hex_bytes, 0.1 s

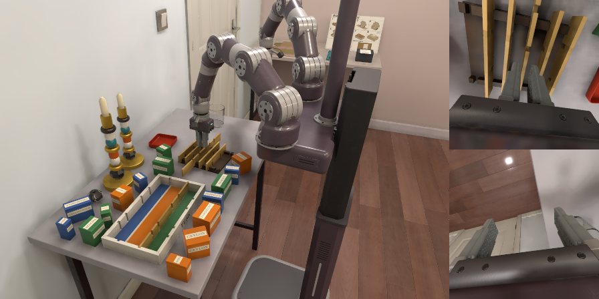R 210 575 1655, 0 100 0, -42 0 -91, 94. L -92 734 1229, 0 100 -1, -90 1 43, 17. Base. Camera 813, 0 53 85, 100 -1 0

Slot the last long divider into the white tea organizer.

800800800800800800000800800800800800800D22800800800
